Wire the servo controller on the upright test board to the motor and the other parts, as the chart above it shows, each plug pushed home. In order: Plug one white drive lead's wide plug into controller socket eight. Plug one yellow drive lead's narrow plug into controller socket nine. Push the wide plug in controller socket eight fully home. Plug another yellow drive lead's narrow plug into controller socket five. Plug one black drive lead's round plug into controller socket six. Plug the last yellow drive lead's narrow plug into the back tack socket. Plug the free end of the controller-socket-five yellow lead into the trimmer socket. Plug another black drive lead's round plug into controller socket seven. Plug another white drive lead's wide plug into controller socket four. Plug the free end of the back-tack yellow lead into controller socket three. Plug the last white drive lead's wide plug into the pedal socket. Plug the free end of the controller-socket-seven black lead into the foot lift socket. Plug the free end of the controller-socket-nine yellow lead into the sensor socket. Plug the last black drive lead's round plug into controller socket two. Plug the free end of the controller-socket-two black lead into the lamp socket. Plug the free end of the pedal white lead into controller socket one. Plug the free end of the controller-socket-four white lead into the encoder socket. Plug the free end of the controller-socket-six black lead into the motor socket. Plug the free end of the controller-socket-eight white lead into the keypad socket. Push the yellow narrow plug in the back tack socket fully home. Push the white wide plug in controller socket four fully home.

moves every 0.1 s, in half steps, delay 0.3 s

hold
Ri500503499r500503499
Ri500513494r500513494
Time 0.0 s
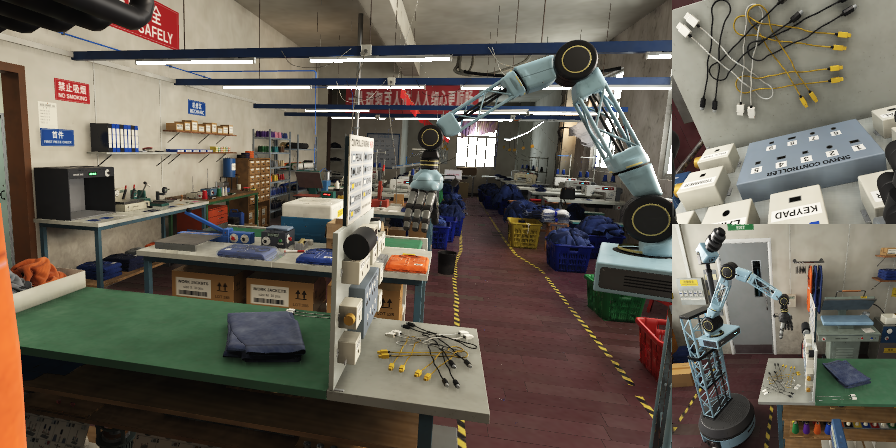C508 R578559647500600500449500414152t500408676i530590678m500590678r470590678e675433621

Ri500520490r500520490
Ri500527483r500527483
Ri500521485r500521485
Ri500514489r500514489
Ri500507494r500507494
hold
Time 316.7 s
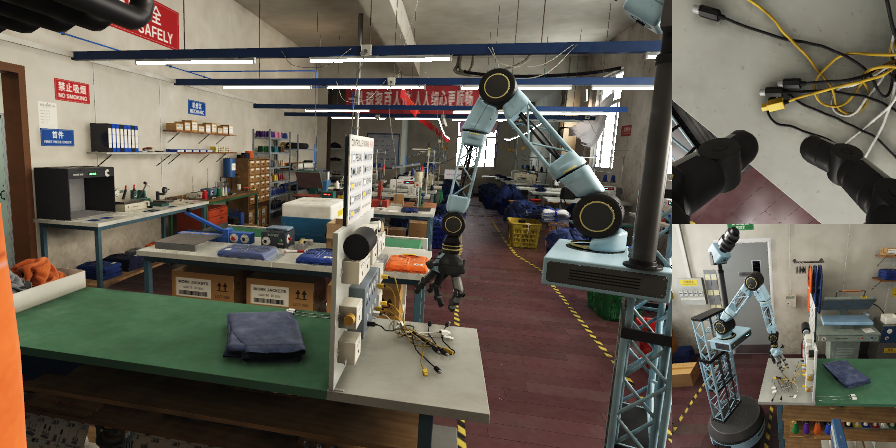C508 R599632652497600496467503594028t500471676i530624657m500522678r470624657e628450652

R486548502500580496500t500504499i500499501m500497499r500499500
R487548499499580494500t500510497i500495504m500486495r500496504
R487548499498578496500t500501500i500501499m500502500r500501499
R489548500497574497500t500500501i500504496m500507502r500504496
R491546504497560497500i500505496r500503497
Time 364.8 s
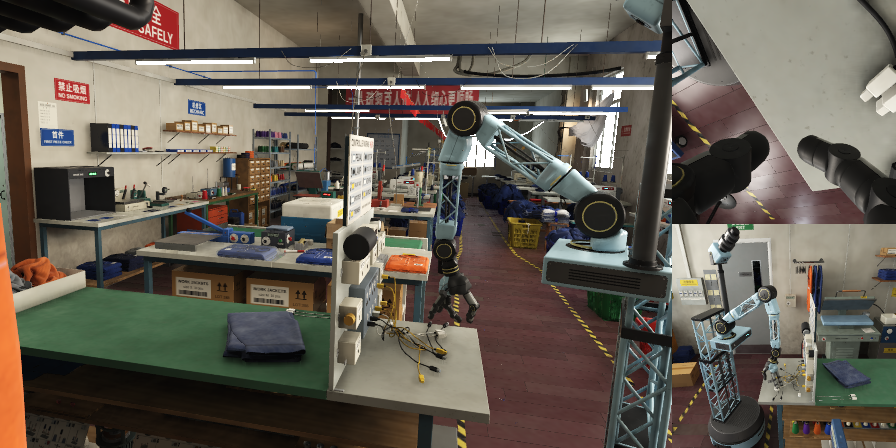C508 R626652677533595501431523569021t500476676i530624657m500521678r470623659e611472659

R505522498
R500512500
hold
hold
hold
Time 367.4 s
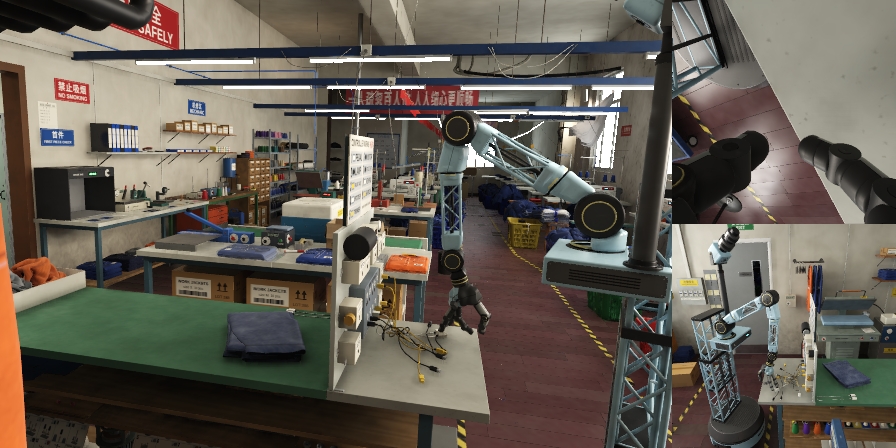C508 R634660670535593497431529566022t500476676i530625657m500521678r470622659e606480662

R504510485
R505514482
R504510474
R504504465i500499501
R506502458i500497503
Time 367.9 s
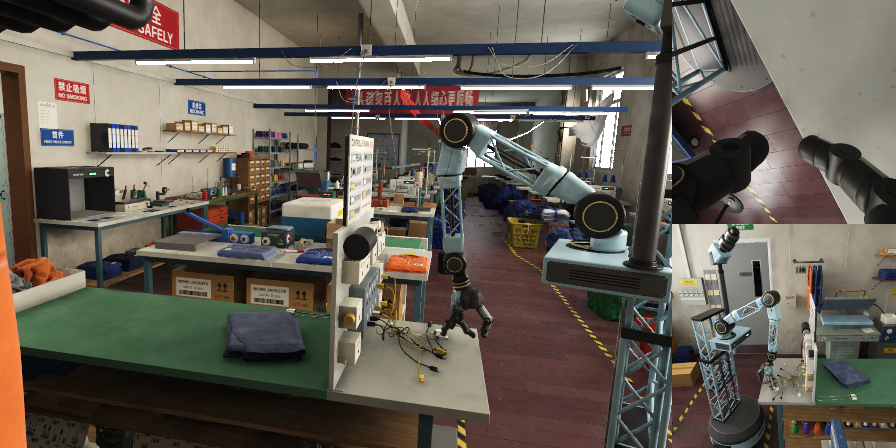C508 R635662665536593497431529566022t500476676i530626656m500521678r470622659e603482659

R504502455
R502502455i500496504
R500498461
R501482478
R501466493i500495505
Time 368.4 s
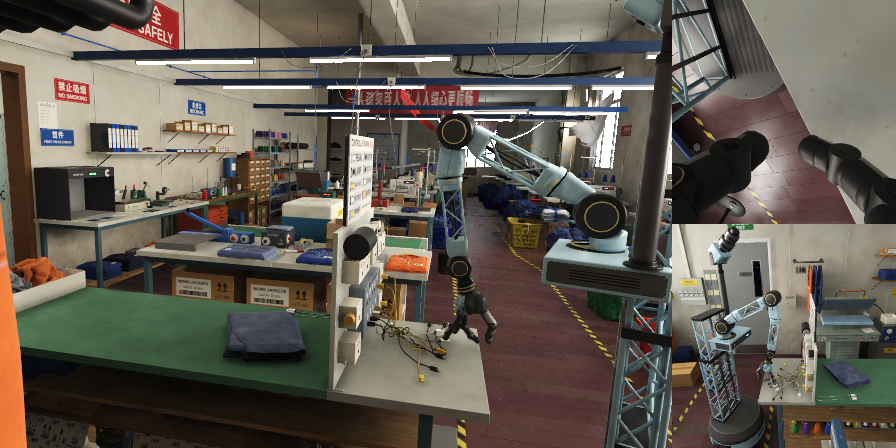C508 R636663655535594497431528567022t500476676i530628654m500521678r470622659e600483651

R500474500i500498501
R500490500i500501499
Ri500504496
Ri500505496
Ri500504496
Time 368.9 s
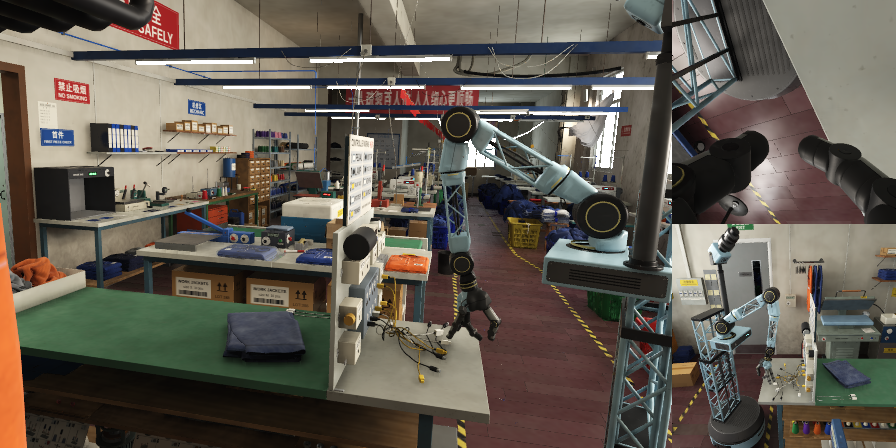C508 R636658652535593497431529566022t500476676i530620661m500521678r470622659e602478649

R498500505t500499500i500503497m500502500
R490498513502502499500i500501499
R481496526503506501500
R467494540504510505500t500499500
R460494553506512504500
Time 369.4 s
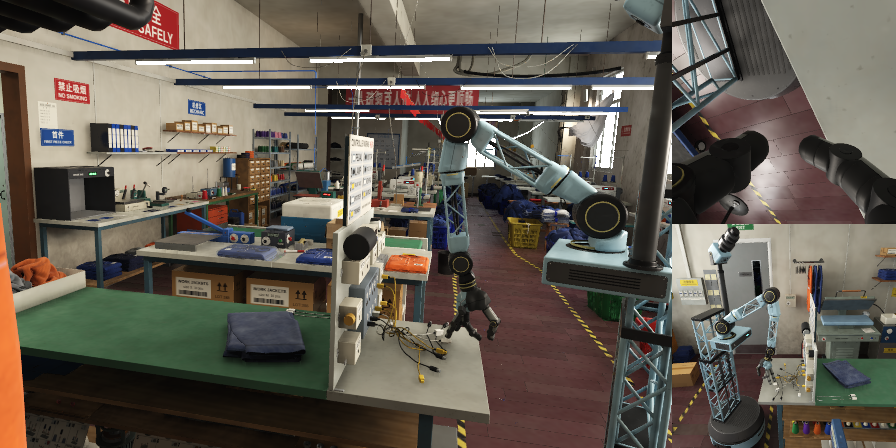C508 R635658653536593497431529567024t500476676i530625657m500523678r470622659e602478649

R457494556506512504500
R454496555507512506500
R456500554507512506500
R460502553506512504500
R459504551506512504500
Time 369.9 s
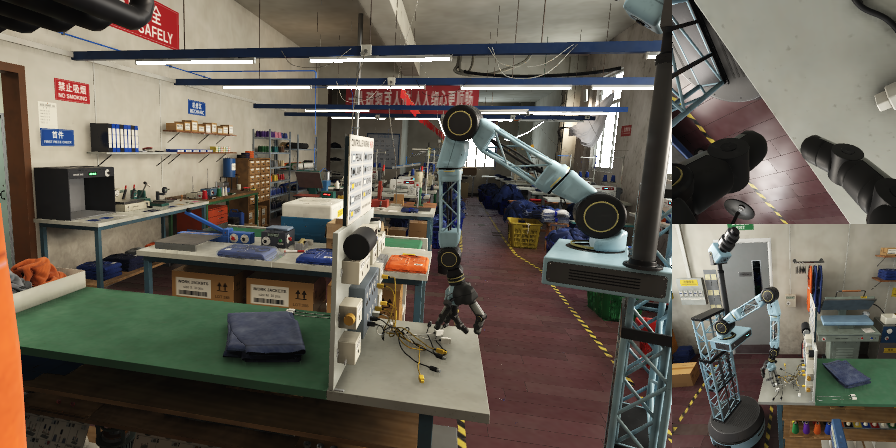C508 R624656666532595498438523575025t500475676i530625657m500523678r470622659e606476655

R459504551506512504500
R461506550506512504500
R461506550508512503500
R460506548508512503500
R464504542506510504500
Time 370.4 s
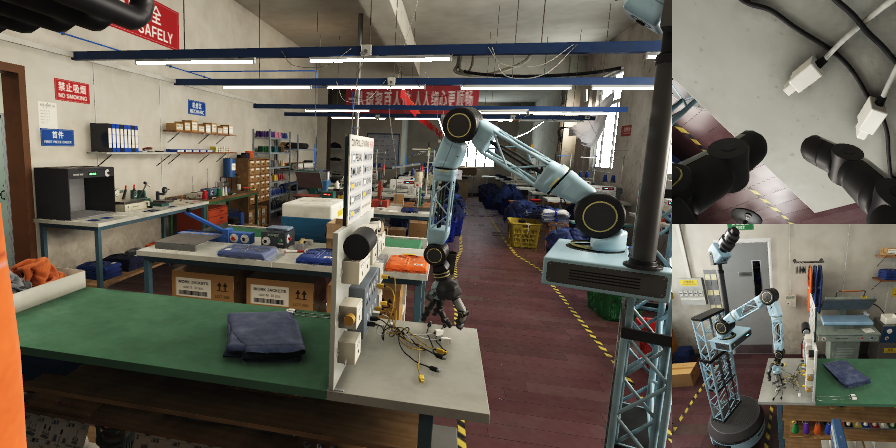C508 R614657679529596499445517582025t500475676i530625657m500523678r470622659e606477658

R475502533506506504500
R484502522503504503500
hold
hold
hold
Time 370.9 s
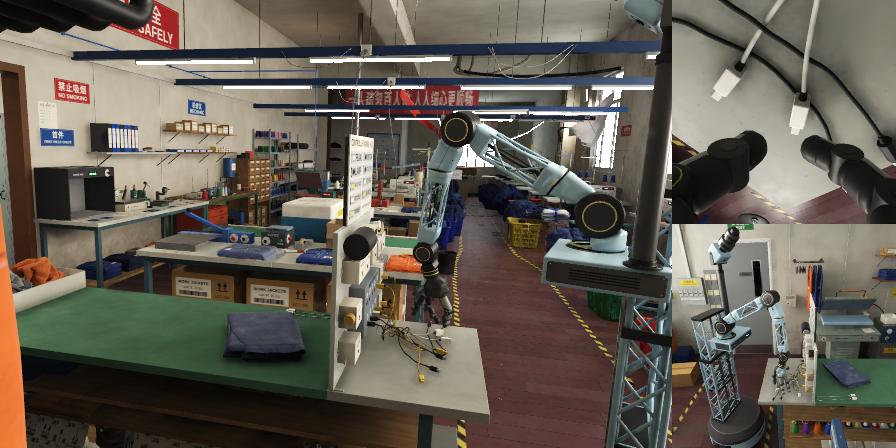C508 R606658690527596502452511587025t500475676i530625657m500523678r470622659e605480661

hold
R496504502502496499500
R492508506501494497500
R487514510501490497500
R484518514501486497500
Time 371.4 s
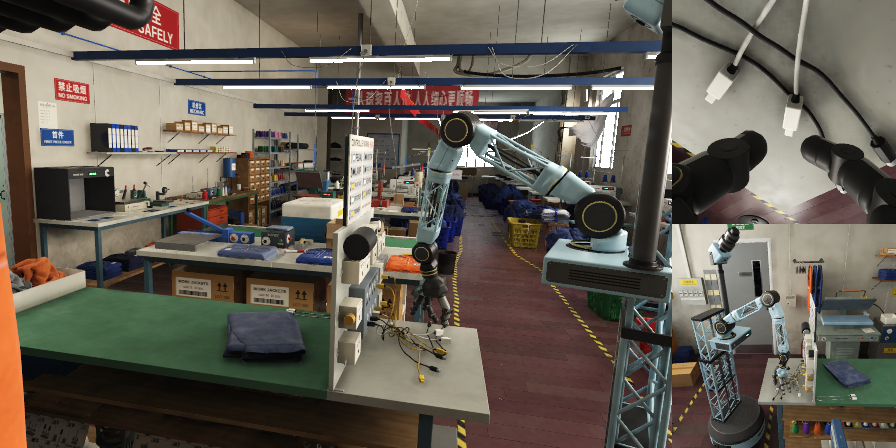C508 R605659690527596503452511587025t500475676i530625657m500523678r470622659e605481661

R487516510501486497500
R492512506501490497500
R495506504
hold
hold
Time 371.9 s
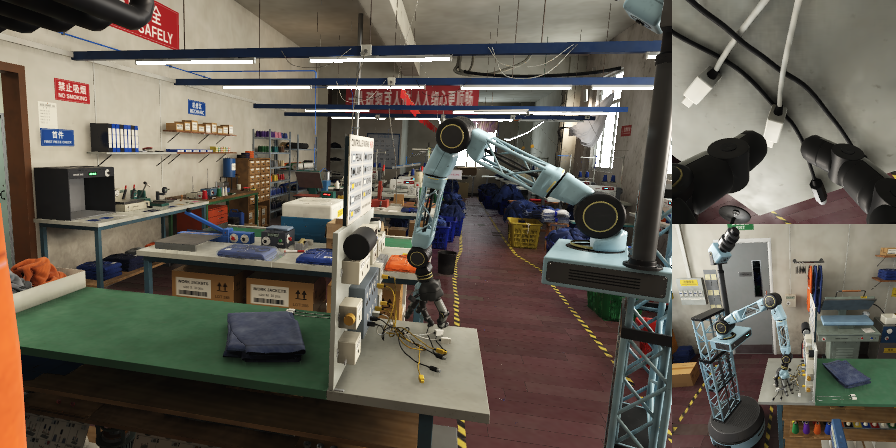C508 R601663693529596506444512582025t500475676i530625657m500523678r470622659e601486659

hold
R500502500
R500506500501500497500
R500510500
R499510498
R500508500
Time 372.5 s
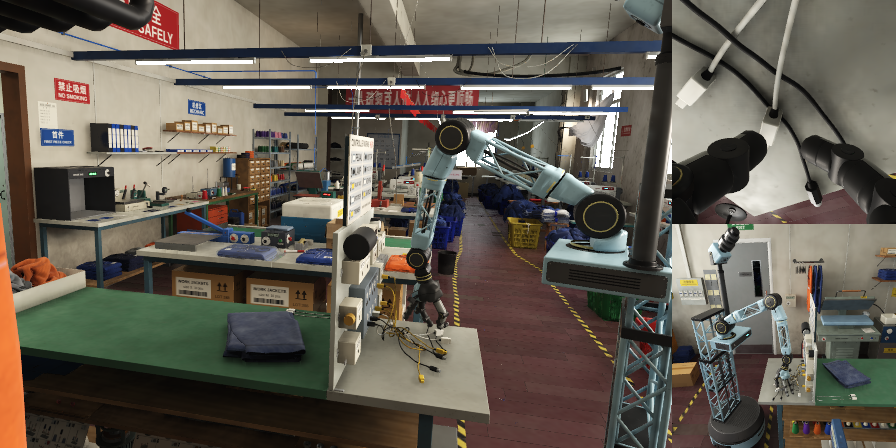C508 R601664693529595506444512582025t500475676i530625657m500523678r470622659e600487659

R500506500
R500504500
R498504501
R500500500
hold
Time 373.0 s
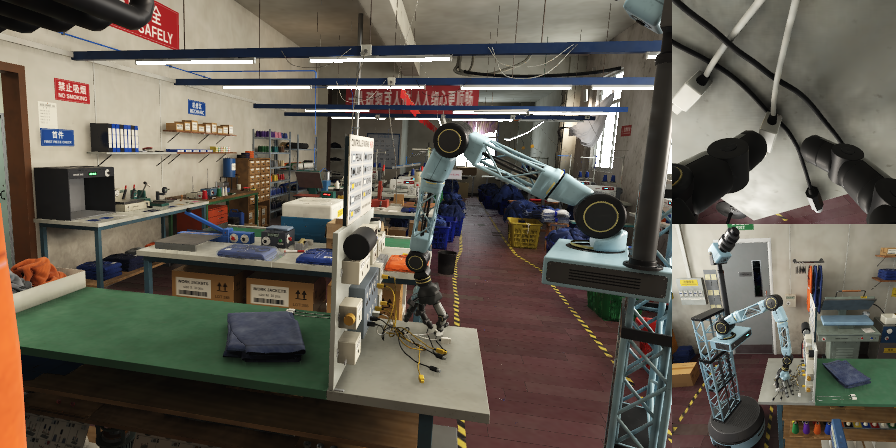C508 R601666693530595507444512582026t500474676i530625657m500523678r470622659e599489659

hold
Rt500501500
hold
hold
R502502495
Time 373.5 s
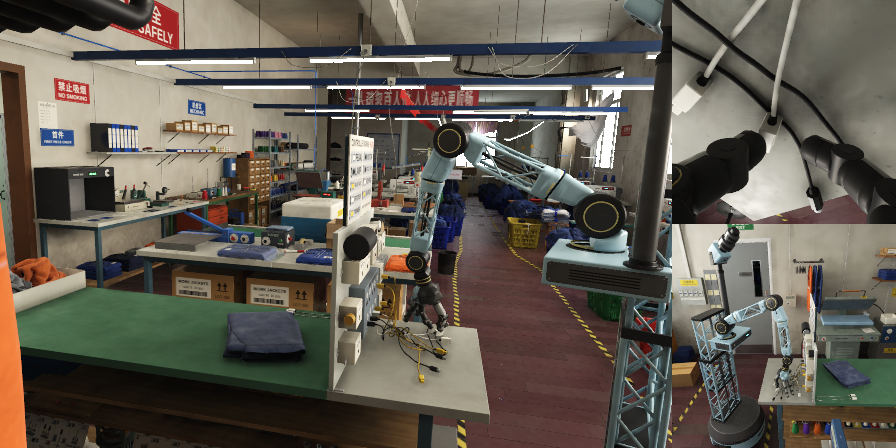C508 R601666693530595507444512582026t500474676i530625657m500523678r470622659e599489659

R504502489
R505504487
R506506489
R506508489
R504506489
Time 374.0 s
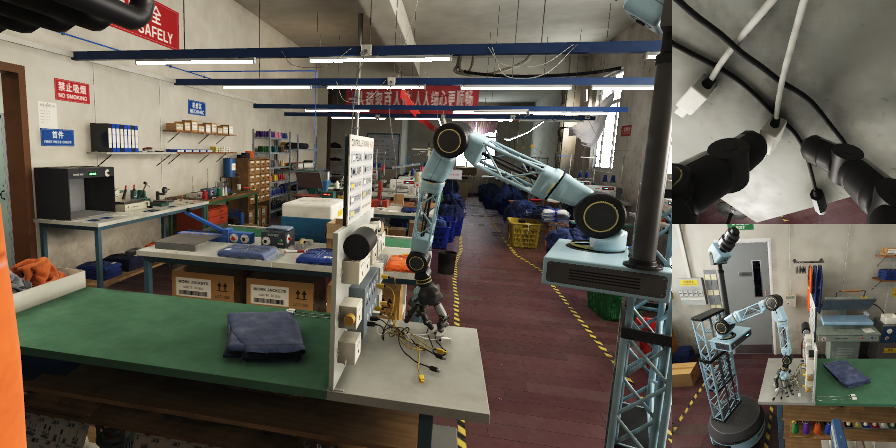C508 R602666691530595507443512582025t500475676i530625657m500523678r470622659e599489658

R503508492
R503508492
R503508492
R503508492
R503510497
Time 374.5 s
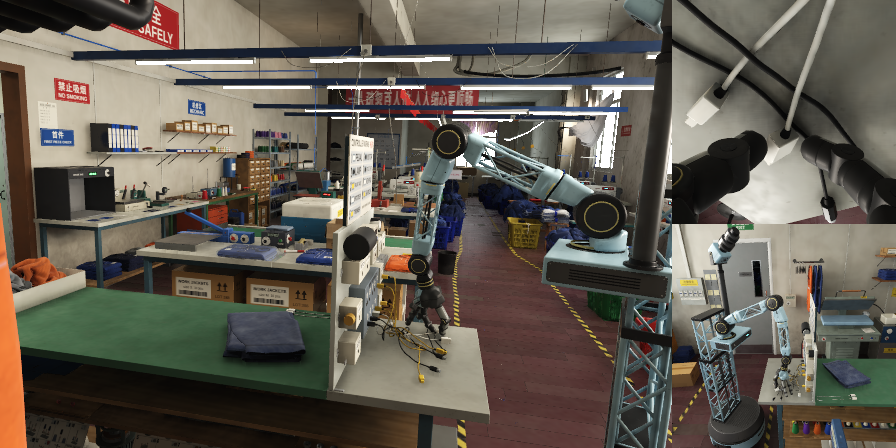C508 R603668689530595507443512582025t500475676i530625657m500523678r470622659e598490657

R502508499t500502500m500498500r500503497
Rt500505500m500496501
Rt500505500
Rt500505500m500496500r500503497
Rt500505500m500495500
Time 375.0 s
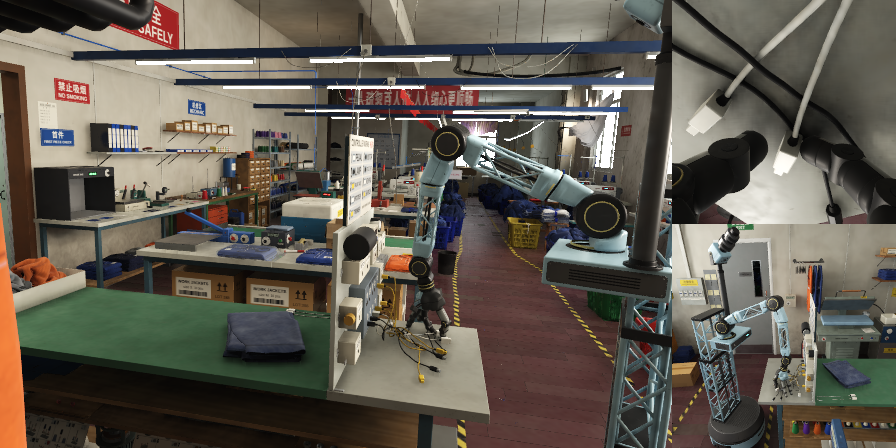C508 R603669688530595507443512582022t500477676i530625657m500522678r470622660e597492656

Rt500505500m500495500
Rt500505500
Rt500503499i500499501m500495499r500503497
Rt500510496i500495504m500484494r500500499
Rt500516493i500493506m500475489r500497503
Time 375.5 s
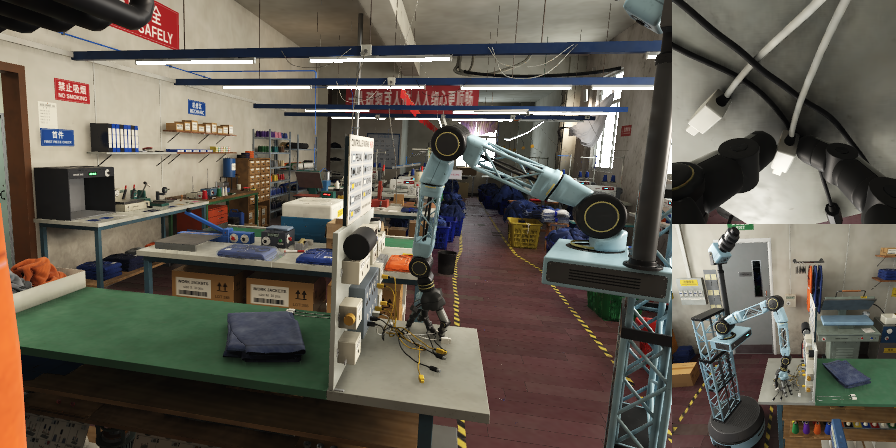C508 R603669688530595507443511582013t500483676i530625657m500519678r470621660e597491656

Rt500517492i500493506m500473488r500494505
Rt500516493i500492506r500494505
Ri500492506r500493505
Ri500492506r500495504
Ri500492506r500496503
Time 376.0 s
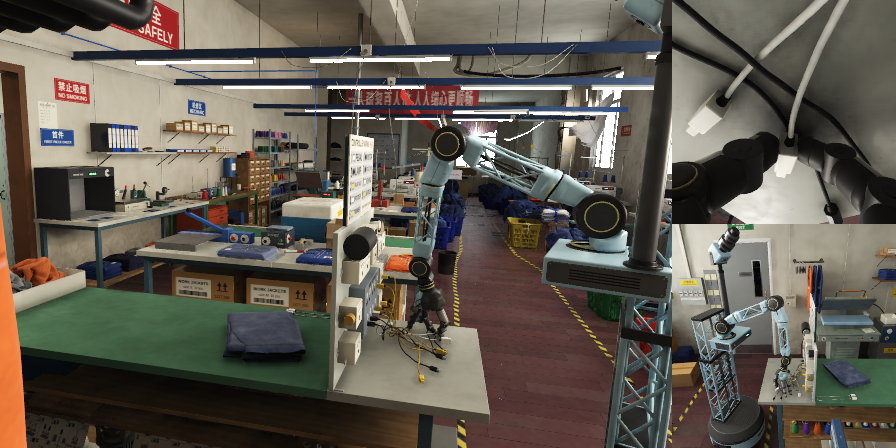C508 R603670688529595507443511582008t500486675i530619662m500517677r470614666e597492656

hold
hold
R504500498
R505496498
R514492498500502500500i500492506
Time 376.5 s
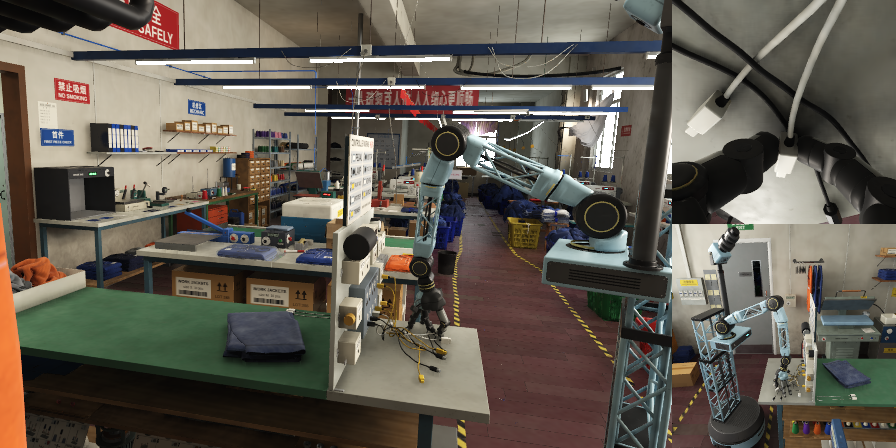C508 R603670688529595508443511582008t500486675i530617663m500517677r470608670e597491656

R522492499501504502500i500492505
R528494499503506501500i500492505
R530498498503506501500i500493504
R525504498503504501500i500492504
R517508499503502501500
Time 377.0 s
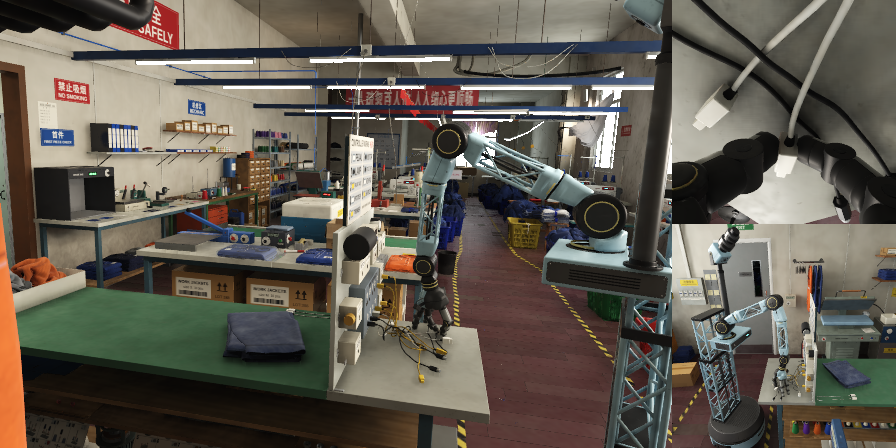C508 R607668687528596508445509583008t500486675i530607670m500517677r470608670e598489655

R511508500503502501500i500494503
R506508499i500492504
hold
hold
R500500500500500500500
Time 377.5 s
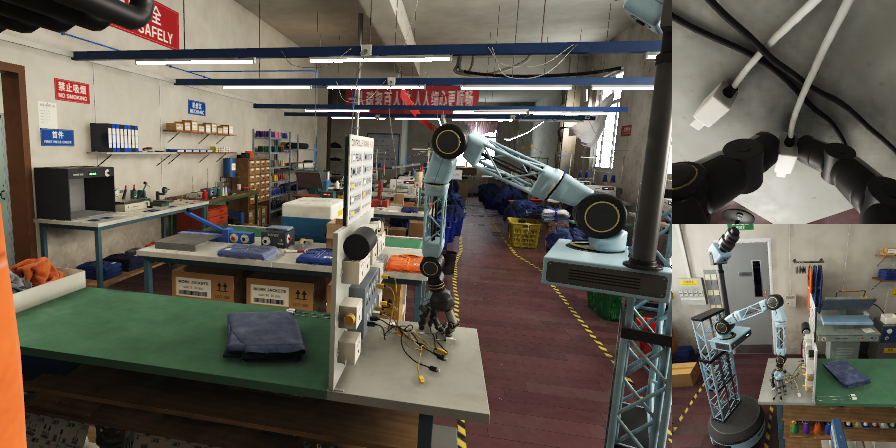C508 R611669687526596510447506585008t500486675i530603672m500517677r470608670e597490654

hold
hold
hold
R500500500500500500500
hold
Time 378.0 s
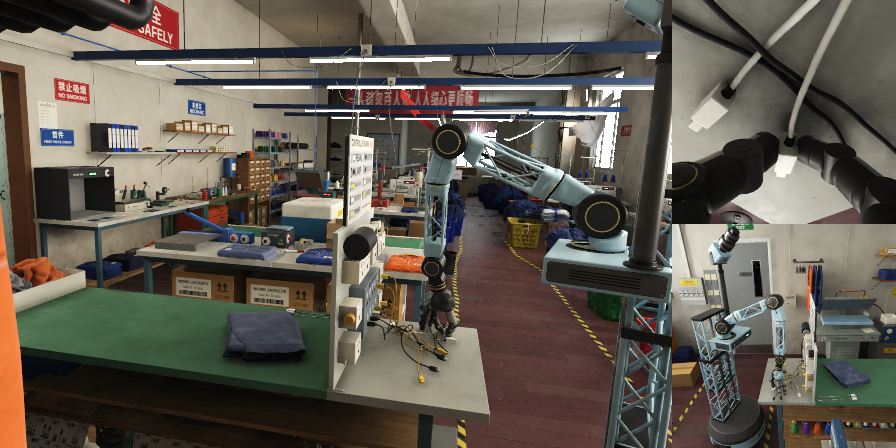C508 R611669687525596511447504585008t500486675i530600674m500517677r470608670e597490653

hold
hold
R500500500500500500500
hold
hold
hold
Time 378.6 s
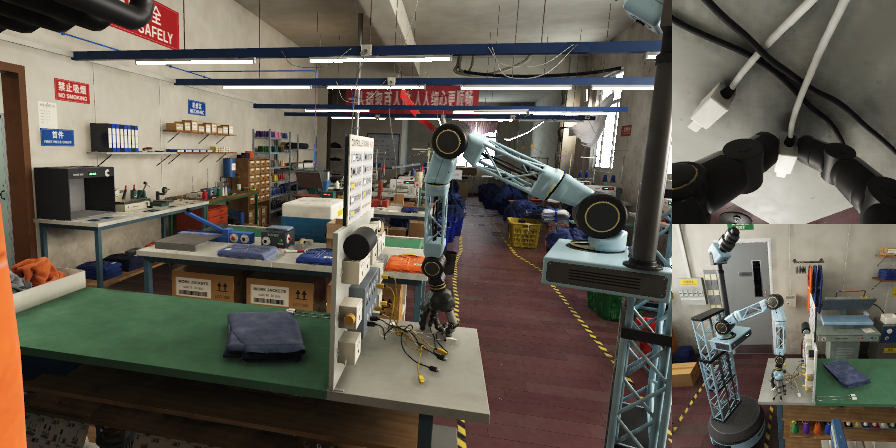C508 R611669687525596511447503585008t500486675i530598675m500517677r470608670e597489653

hold
Rt500508497i500498501m500485495
Rt500501500i500499500m500498500
Rt500499500i500501500m500500499
Ri500500501m500500499
Rt500499499i500499500m500500499
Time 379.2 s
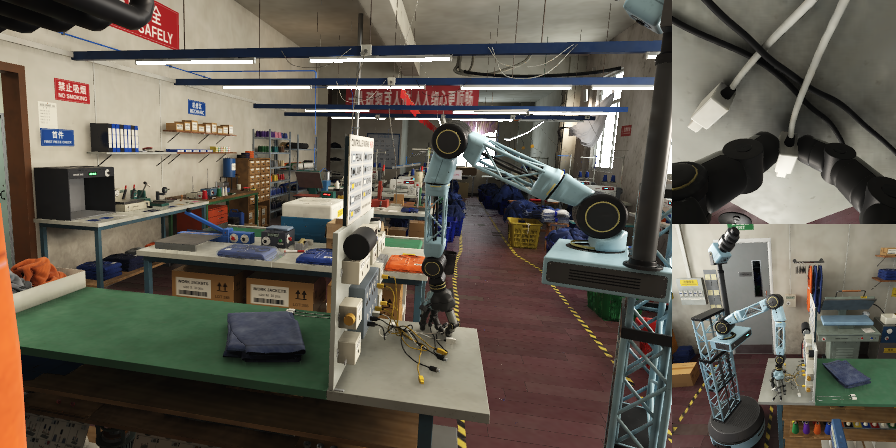C508 R611669687524596512447503585009t500486675i530598675m500518678r470608670e597489653

Ri500499500
Rt500497500i500500499m500502500
Rt500497500
R502496499499500498500
R502490499496500495500t500499500i500499501m500499500
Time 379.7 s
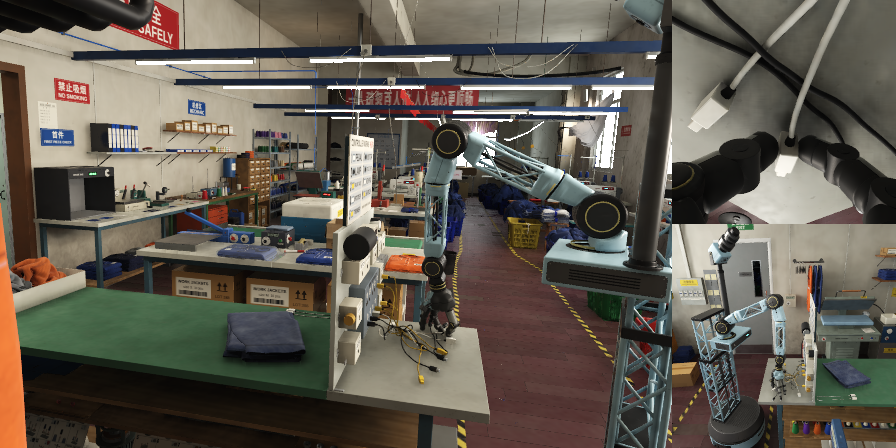C508 R611669687524596512447503585013t500484675i530598675m500520678r470608670e597489653

R502480499496500495500i500501500r500501499
R503474501t500498500i500511494r500507495
R502476499t500497500i500518489r500511492
R502486499i500519488r500509493
Ri500514490r500506495
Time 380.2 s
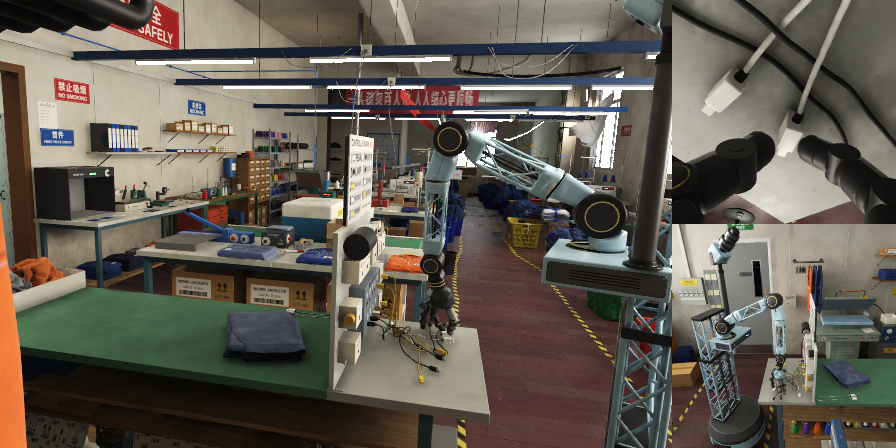C508 R611666687527596510447506585016t500481675i530599674m500520678r470607671e598487654

Ri500509493r500505496
Ri500505495r500507494
R498500496505502502500t500499501i500503497r500505496
R498500490514508507500i500502498r500505496
R499502483523510512500r500505496
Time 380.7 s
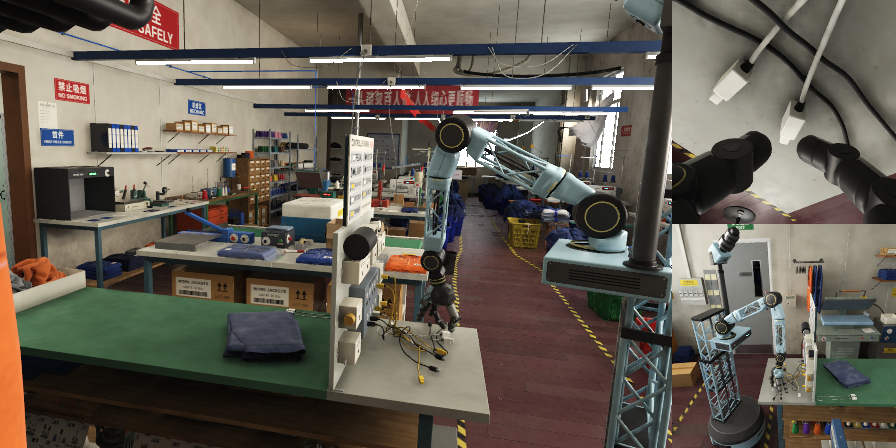C508 R612663687527596510447506585019t500478675i530622659m500520678r470617664e599484653

R499504478526510515500r500505496
R498506481526510515500r500504497
R497506484525510513500
R499508487522508510500
R499506492514506507500
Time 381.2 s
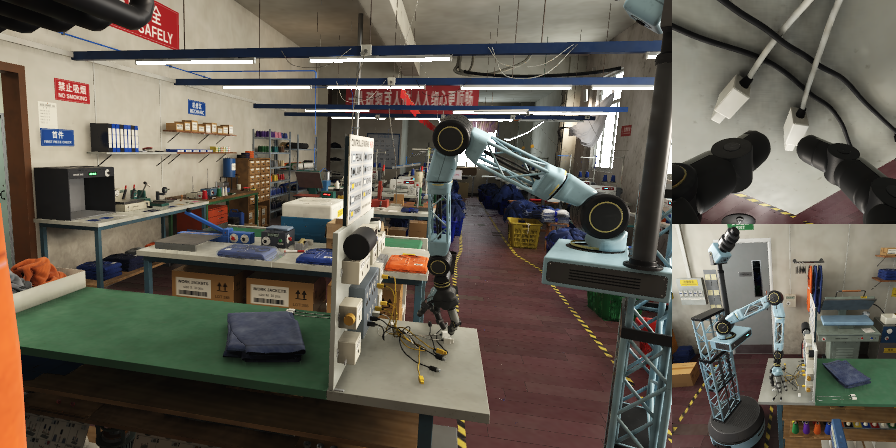C508 R611664684519595523454488588020t500477676i530625657m500520678r470623659e593486638

hold
R501500502503500501500
hold
hold
R499502498
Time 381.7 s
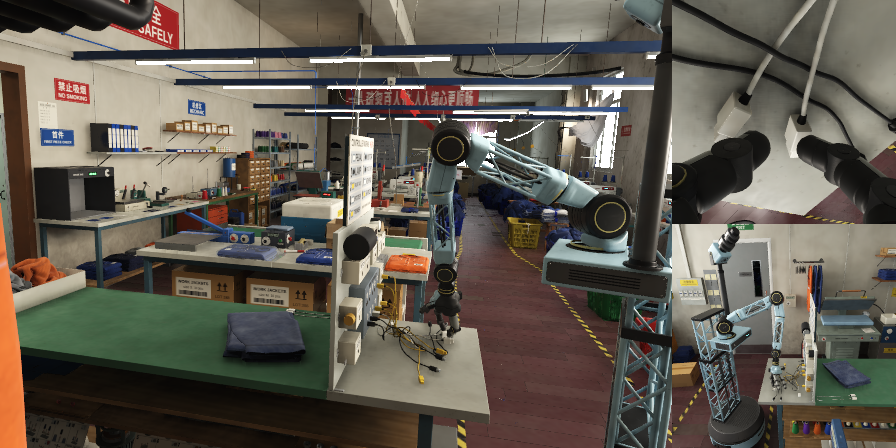C508 R610665682515593534461474588020t500477676i530625657m500520678r470624657e587493619

R501504497502498499500
R501504497
R501504497
R501504502
R501500502
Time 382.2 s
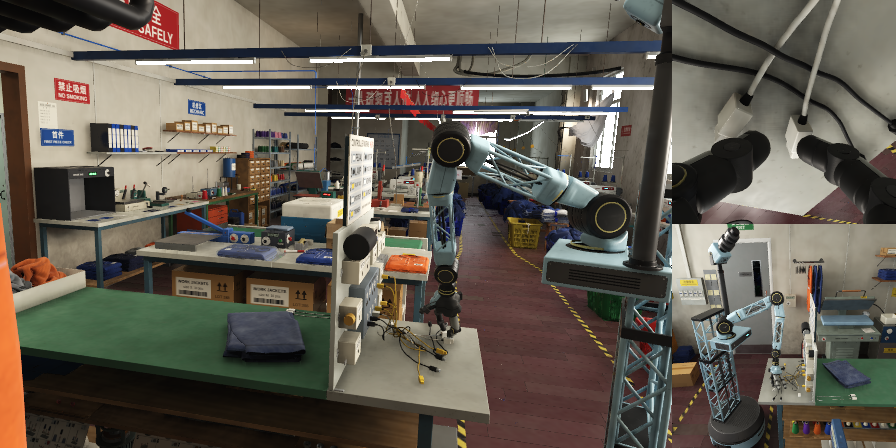C508 R610666682514592535460473587020t500477676i530625657m500520678r470624657e587494617

Rm500501501
hold
hold
hold
hold
R499506507491500495500
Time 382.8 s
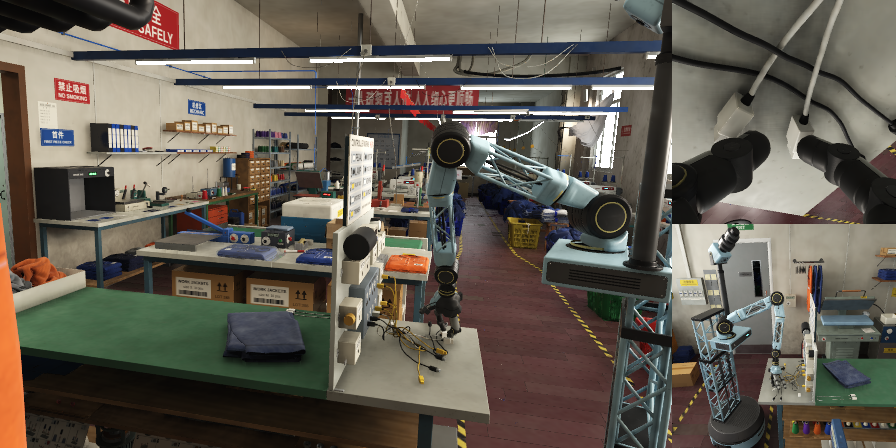C508 R611666682514592535460473587020t500477676i530625657m500520678r470624657e587494616

R497510512484500494500
R497512512487500495500m500500501
hold
R500510500500500500500m500505504
R500512504503502503500m500505504
R498516510503500503500m500505504
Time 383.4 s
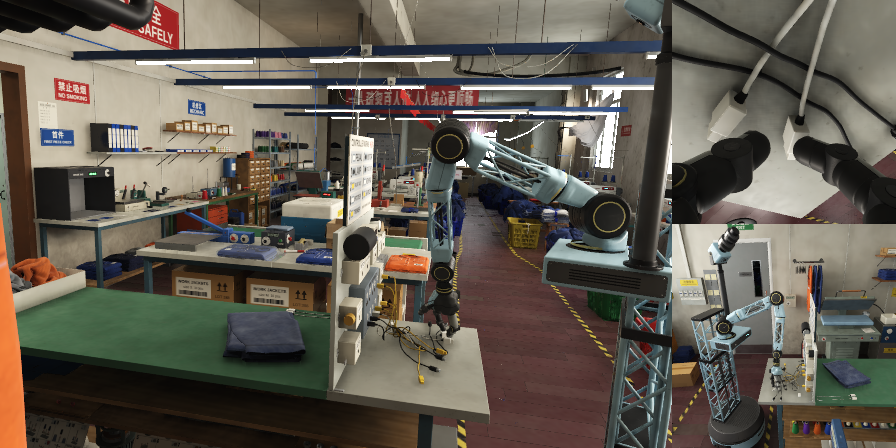C508 R610666683517594529459480589016t500477676i530625657m500517675r470625657e589491626

R497518512503500501500m500508505
R496522517497500499500m500510506
R494524522491500495500m500513507
R494526527483500490500m500517509
R494526527475500489500m500522511
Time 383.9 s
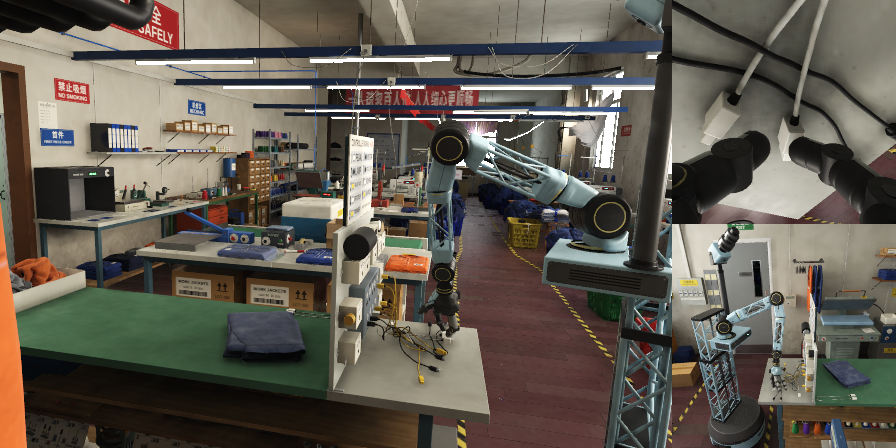C508 R610666684515593532460476588012t500477676i530625657m500512674r470625657e588493624

R494528527475500489500m500528513
R494528527478500490500t500502500m500522512
Rt500502500m500515511
R497526514t500502499m500513510
R500526509m500513510
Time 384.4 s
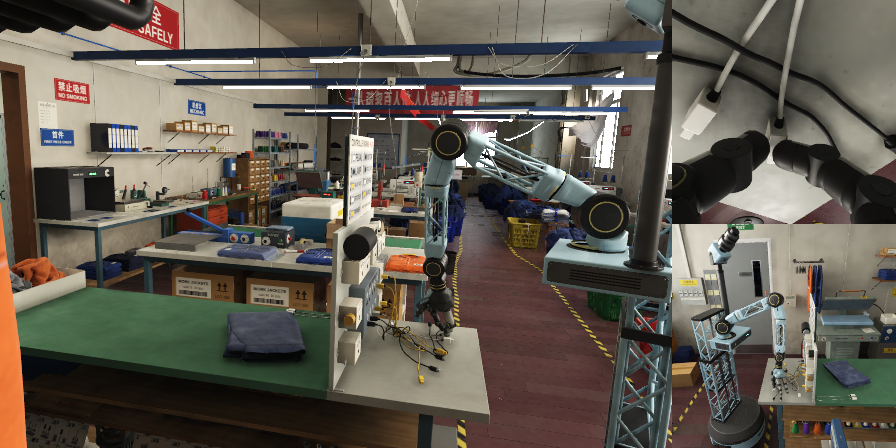C508 R608667689523596517458494591002t500476676i530625657m500500668r470625657e595489648

R501524508500500500500t500504499m500514511
Rt500503499m500514511
hold
Rt500504499m500514512
Rt500503499
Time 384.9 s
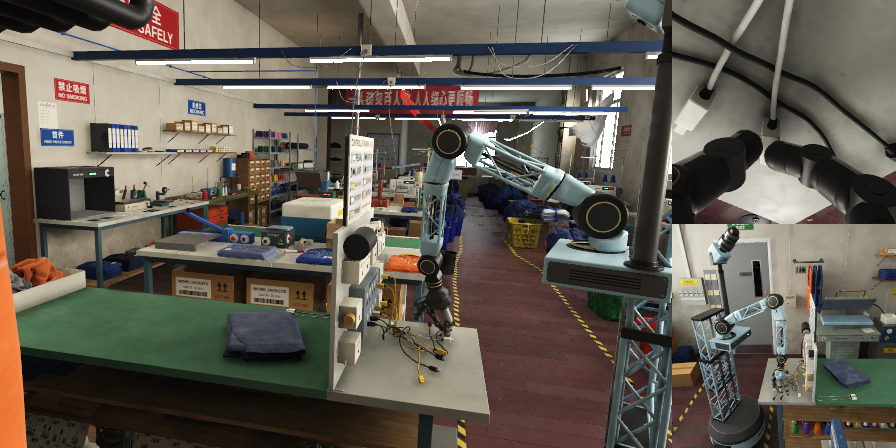C508 R608668690525596512458499591002t500471677i530625657m500496667r470625657e596489652

Rm500515512
R503522503m500514512
Rt500503499
hold
Rm500514512
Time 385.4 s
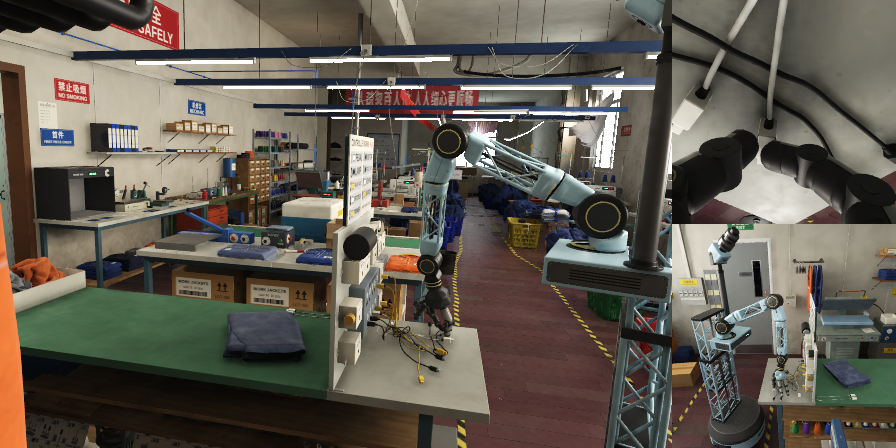C508 R607668691524596512458499591002t500467677i530625657m500493667r470625657e597489653

Rt500506498m500515510
Rt500513496i500495505m500507507r500495505
Rt500519494i500493506m500499503r500493506
Rt500521493i500493506m500497501r500493506
Ri500492506r500492506
Ri500492506m500501504r500492506
Ri500492506r500492506
Ri500492505r500492505
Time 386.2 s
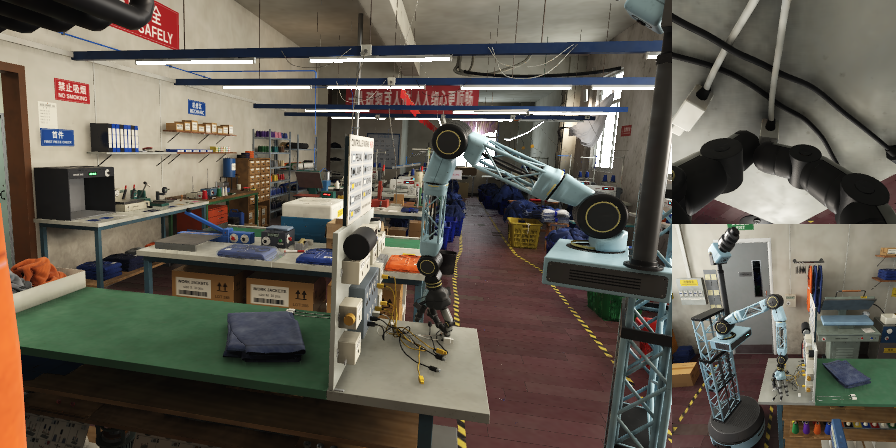C508 R608668690525596512458500591000t500471675i530618663m500488664r470618663e596490653

Ri500492505r500492505
Ri500493504r500494504
Ri500493504r500493504
R500516504505500502500t500517495r500495502
R503514497513500505500t500514496i500503498m500508507r500503498
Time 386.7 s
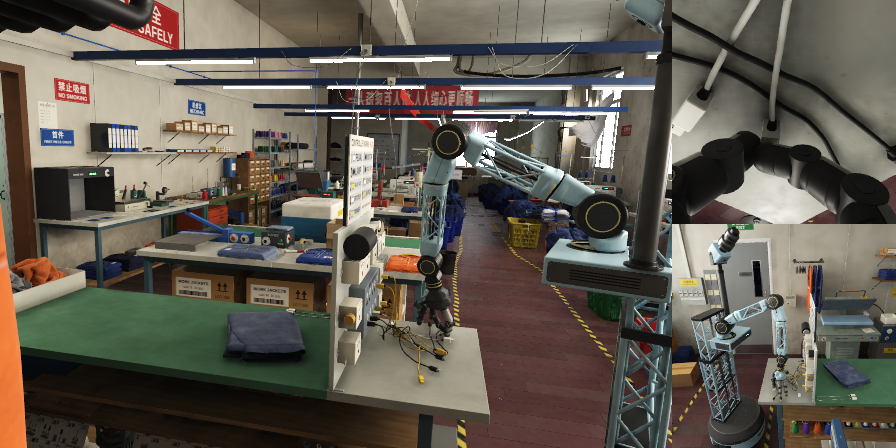C508 R608668690525596512458500591000t500471675i530606671m500488664r470605671e596490653

R506510489521500508500t500510499i500515490m500521512r500515491
R507508482524500509500t500506501i500516489m500530514r500520486
R507508482524500509500i500516489m500532514r500517487
R504510489516498506500i500512491m500534514
Rm500536514
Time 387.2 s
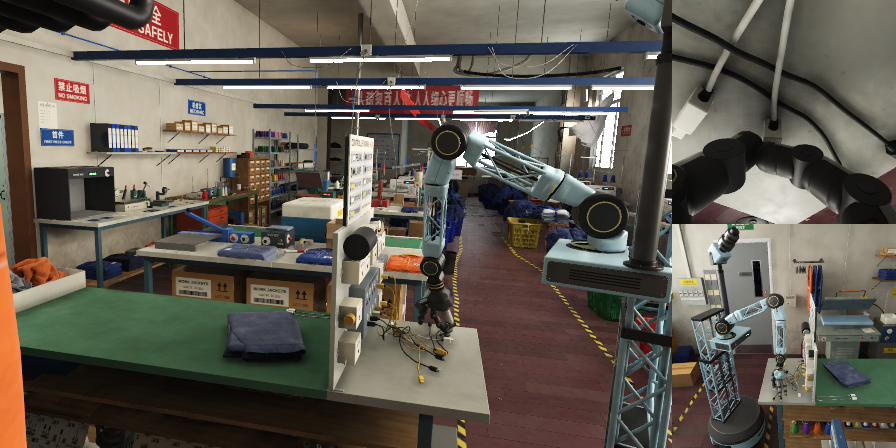C508 R609668689521596520459490591000t500475675i530610668m500493665r470611668e592490640

R498514505504500500500i500503497m500537513
Rm500512504r500505496
Rm500493498
Ri500503497m500487497r500503497
Rm500490497
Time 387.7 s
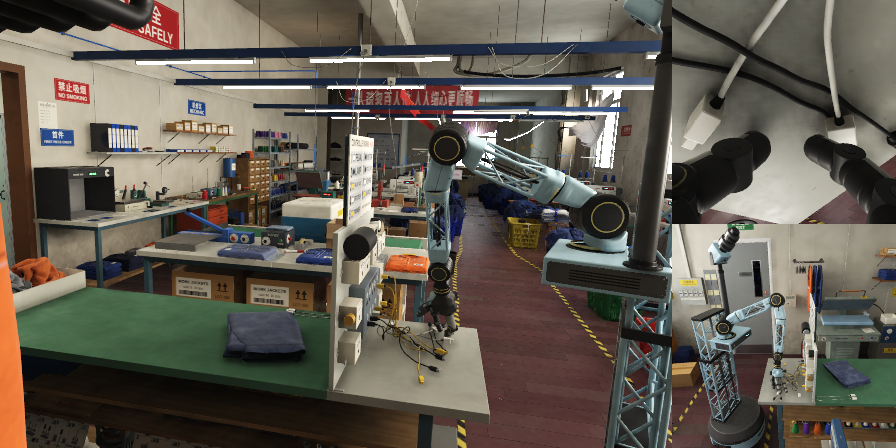C508 R609669687518594528459481589029t500478676i530624658m500531681r470621660e589494631

R501500502
R501502502
Ri500504496m500499500
Rm500499500
Rt500499500
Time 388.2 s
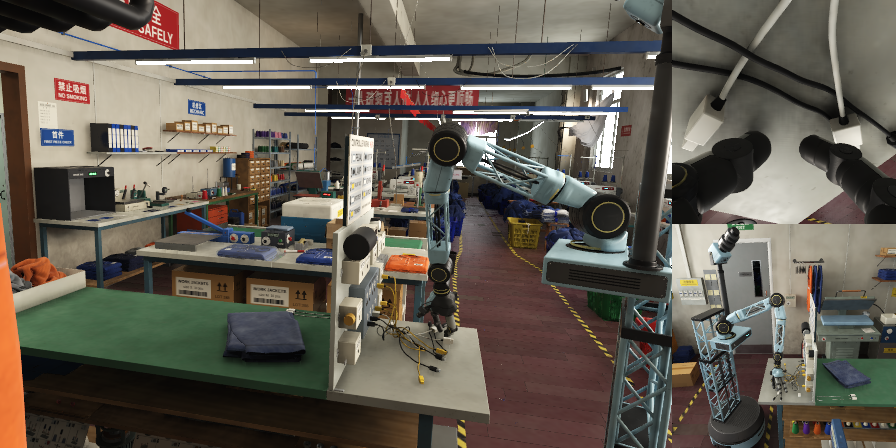C508 R609668687517594529459480589021t500478676i530622660m500522678r470625657e588494630

hold
R501500497503500501500
R503496488506500504500
R504494485506500504500
R504496489
hold
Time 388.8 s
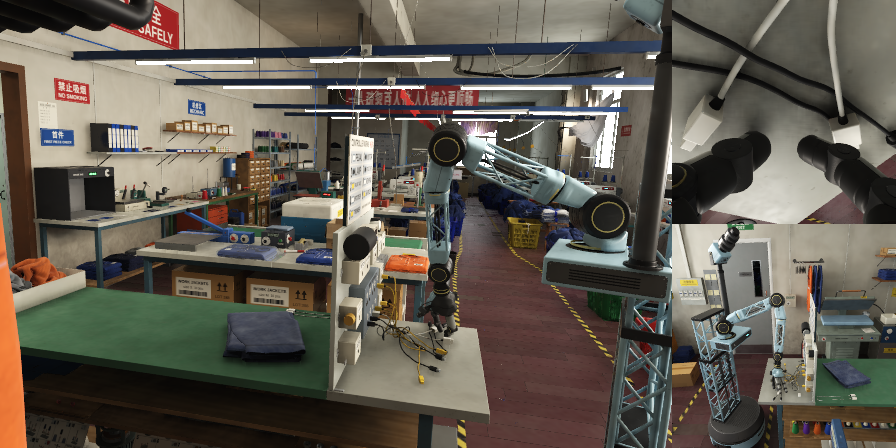C508 R609668687517594530459479589020t500478676i530622660m500520678r470625657e588494627

hold
hold
hold
hold
R499500498
